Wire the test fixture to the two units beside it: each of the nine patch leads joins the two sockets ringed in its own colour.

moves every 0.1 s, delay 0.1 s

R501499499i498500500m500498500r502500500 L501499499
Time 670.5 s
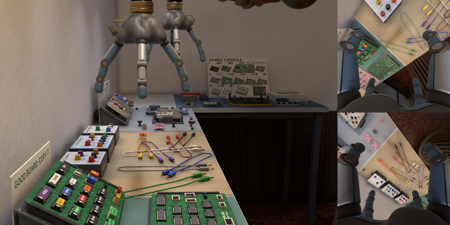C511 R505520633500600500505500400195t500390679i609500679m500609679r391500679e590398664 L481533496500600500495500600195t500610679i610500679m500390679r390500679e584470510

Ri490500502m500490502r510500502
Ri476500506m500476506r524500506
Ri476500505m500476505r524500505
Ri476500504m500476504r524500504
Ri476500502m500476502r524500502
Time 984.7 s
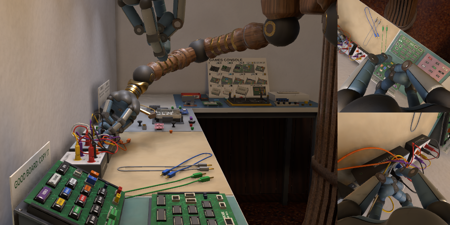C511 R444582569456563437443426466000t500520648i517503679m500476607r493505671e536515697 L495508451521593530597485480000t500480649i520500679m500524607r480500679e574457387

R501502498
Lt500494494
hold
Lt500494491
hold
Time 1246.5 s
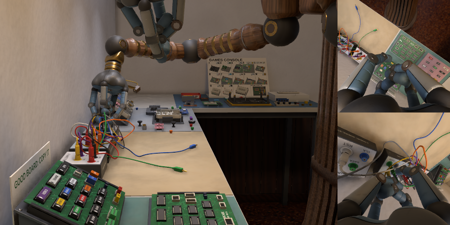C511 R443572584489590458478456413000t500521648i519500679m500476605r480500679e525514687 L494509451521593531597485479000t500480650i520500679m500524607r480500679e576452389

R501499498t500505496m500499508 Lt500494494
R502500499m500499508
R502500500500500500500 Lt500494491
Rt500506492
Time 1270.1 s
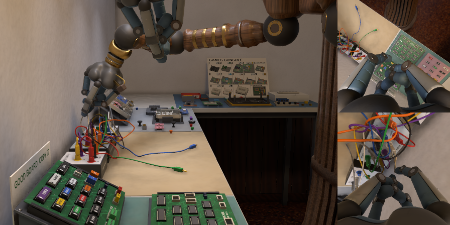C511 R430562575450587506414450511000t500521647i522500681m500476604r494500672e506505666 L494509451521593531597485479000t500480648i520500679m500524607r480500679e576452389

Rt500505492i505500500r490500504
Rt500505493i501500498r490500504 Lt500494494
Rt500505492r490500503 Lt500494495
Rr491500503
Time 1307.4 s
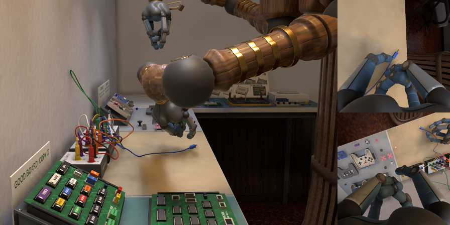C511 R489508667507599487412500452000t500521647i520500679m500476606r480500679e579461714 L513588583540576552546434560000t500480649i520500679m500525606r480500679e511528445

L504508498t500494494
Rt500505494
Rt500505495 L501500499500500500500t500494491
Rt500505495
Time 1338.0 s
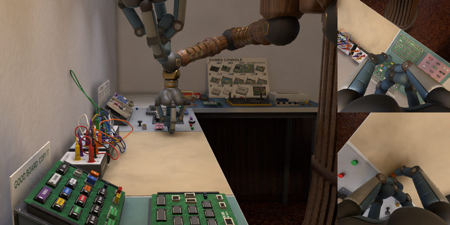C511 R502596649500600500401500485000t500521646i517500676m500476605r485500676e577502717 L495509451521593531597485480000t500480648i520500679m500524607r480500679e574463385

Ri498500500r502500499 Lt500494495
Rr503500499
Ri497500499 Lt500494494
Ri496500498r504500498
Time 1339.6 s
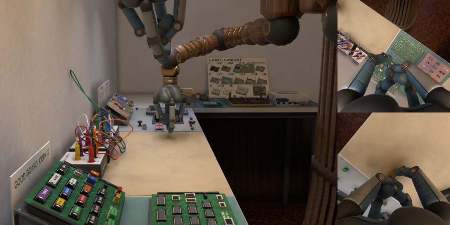C511 R500591628500600501401500485000t500521647i516500677m500476604r486500675e559503712 L495510451521593531597485480000t500480649i520500679m500524607r480500679e574463385

R498500460e463508482
R498502461 Lt500494493
R498504463
R499506469 Lt500494494
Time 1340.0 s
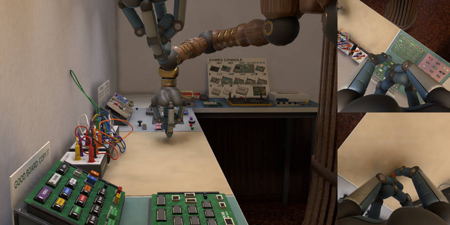C511 R498592611500600501401500485000t500521646i516500677m500477605r486500675e543507703 L495509451521593531597485480000t500480648i520500679m500524607r480500679e574463385

R500507476 Lt500494495
R500505487
R501502496 Lt500494494
hold
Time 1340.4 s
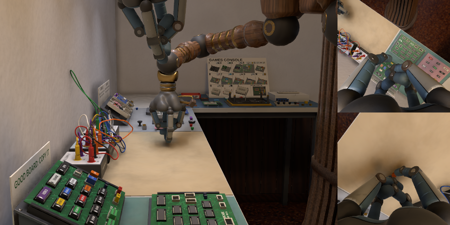C511 R498594604500600501401500486000t500521647i516500677m500476605r486500675e538510699 L495510450521593531597485480000t500480651i520500679m500524607r480500679e574463385

R501500501 Lt500494491
hold
hold
hold
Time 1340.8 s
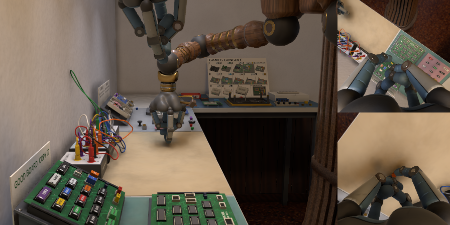C511 R498594604500600500401500485000t500521647i516500677m500476605r486500675e538510699 L495509451520593531597485480000t500480648i520500679m500524607r480500679e574463385

hold
Lt500494494
Lt500494495
hold
Lt500494494
hold
Lt500494491
R501501501
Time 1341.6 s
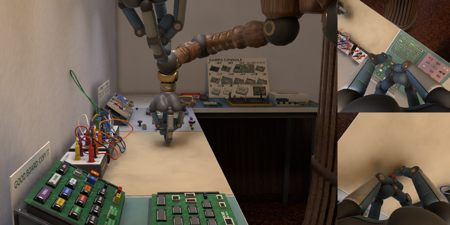C511 R498594604500600500401500485000t500521647i516500677m500476604r486500675e538510699 L495510451520593531597485480000t500480650i520500679m500524607r480500679e574463385

R501503501
R501503501 L501499501t500494493
R501503500
R501502500 Lt500494494
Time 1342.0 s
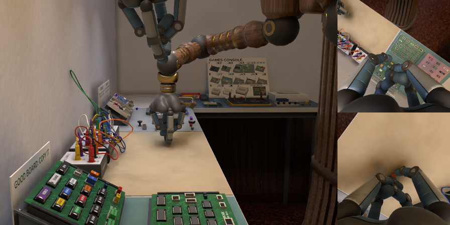C511 R498595604500600500401500485000t500521647i516500677m500476605r486500675e538511699 L495509451520593531597485480000t500480648i520500679m500524607r480500679e574463385

Lt500494495
hold
Lt500494494
hold
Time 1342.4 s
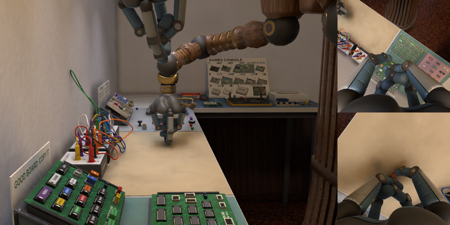C511 R498596604500600500401500485000t500521646i516500677m500476605r486500675e538511699 L495509451520593531597485480000t500480651i520500679m500524607r480500679e574463385

Ri503500500r497500500 Lt500494491
hold
Rt500504494i503500500r497500500
Rt500505494i503500500r497500500
Ri503500500r497500500
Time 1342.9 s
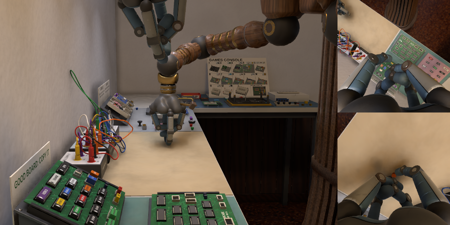C511 R498596604500600500401500485000t500521647i519500676m500476604r483500675e538511699 L495509451520593531597485480000t500480648i520500679m500524607r480500679e574463385

Rt500505493i505500501r495500501 Lt500494494
Rt500504495i505500502r493500503 Lt500494495
Rt500503496i504500502
Rt500503495i504500502 Lt500494494
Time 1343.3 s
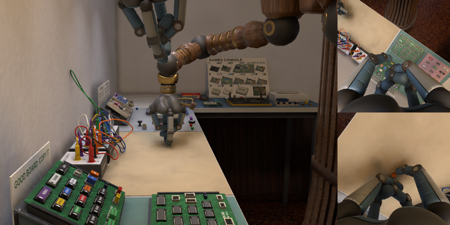C511 R498596604500600500401500485000t500522646i522500677m500477605r479500676e538511699 L495509451520593531597485480000t500480650i520500679m500525607r480500679e574463385

Rt500504495i504500502r497500502
Ri505500503 Lt500494491
Rt500504494r497500502
R501501501t500504494i506500502r496500502
R501499501t500505496i508500503m500498507r495501502 Lt500494493
R501494500t500505498i509499504r494501503
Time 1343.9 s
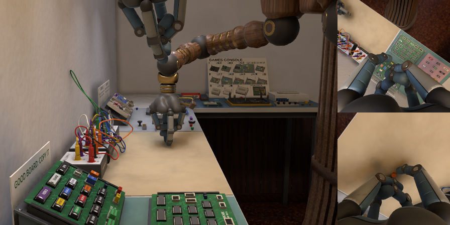C511 R498596604500600500401500485000t500521646i524500678m500476604r476500678e538511699 L495509451520593531597485480000t500480648i520500679m500524607r480500679e574463385

R500484503m500499508e500488503 Lt500494494
R500472509499499500500i499500500m500499509r501500500e505481506 Lt500494495
R499463516499498500500i494500498r504499498e512478511
R498459523499498500500e519474516 Lt500494494
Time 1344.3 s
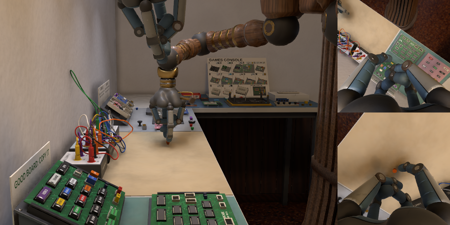C511 R498587607499600500401499484000t500520650i531499681m500475605r471501681e541504702 L495510451521593531597485480000t500480650i520500679m500524607r480500679e574463385

R497457527498498499500i495500498e522473515
R496458529498498499500t500506493e525476516 Lt500494491
R496459530498497499500e525478514 Le497503501
R496459531498497499500t500505494e526481513
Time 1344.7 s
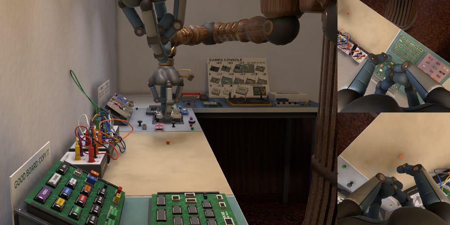C511 R496568618500600497402499481000t500520650i525500679m500476605r475500679e553492710 L495510451520593531597486480000t500480649i520500679m500524607r480500679e574463385

R495458531498497499500e524481511
R496460532498497499500e523482509
R496461532498498499500e521484507 Lt500494494
R496461533498498499500e520486506 Lt500494495
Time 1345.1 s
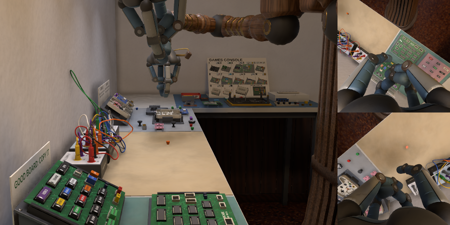C511 R494550632501600493403500476000t500520650i525500679m500475605r475500679e565484714 L495510451521593531597485480000t500480648i520500679m500524607r480500679e574463385

R495460533498497500500e516485503
R495461533499497499500t500506493e514485503 Lt500494494
R496461533499497499500t500506492e510486501
R496461533498497499500e510487501 Lt500494491
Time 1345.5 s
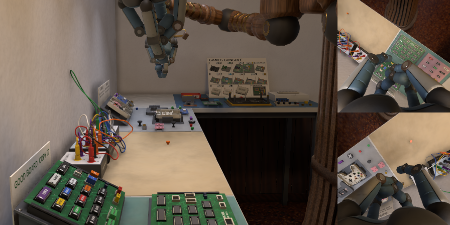C511 R492532646502600490404500472000t500520649i525500679m500476606r475500679e573478716 L495509451520593531597485480000t500480650i520500679m500524607r480500679e574463385

R496461533498497499500t500506493e509483500
R496462532498497499500t500505494e511469497
R496466529t500505495e509470496 Lt500494493
R497472524499498500500t500505495e502482496
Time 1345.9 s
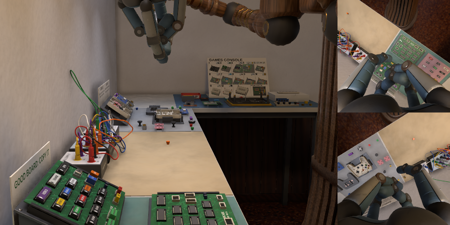C511 R490517659504599487405500468000t500520649i525500679m500475605r475500679e578470716 L495509451521593531597485480000t500480648i520500679m500524607r480500679e574463385

R498481516 Lt500494494
R500490508 Lt500494495
hold
R501499500 Lt500494494
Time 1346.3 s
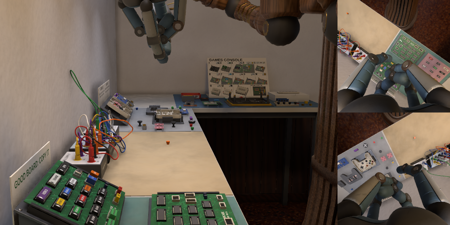C511 R489508667504599486406499466000t500520650i525500679m500475605r475500679e580465715 L495509451520593531597485480000t500480650i520500679m500524607r480500679e574463385

Rt500506493
R501499500t500506493 Lt500494491
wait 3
Rt500505495
Lt500494494
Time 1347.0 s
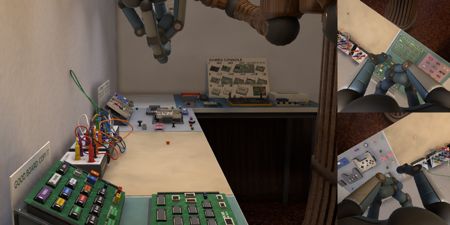C511 R489508667504599486406499466000t500520650i525500679m500475605r475500679e579465715 L495509451520593531597485480000t500480649i520500679m500525607r480500679e574463385

Lt500494495
hold
Lt500494494
Rt500506493
Rt500506493 Lt500494491
hold
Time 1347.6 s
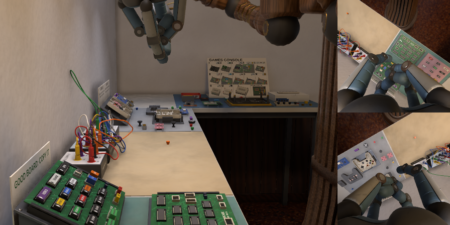C511 R489508667504599486406499466000t500520649i525500679m500475606r475500679e579465715 L495509451520593531597485480000t500480650i520500679m500524607r480500679e574463385

hold
Lt500494493
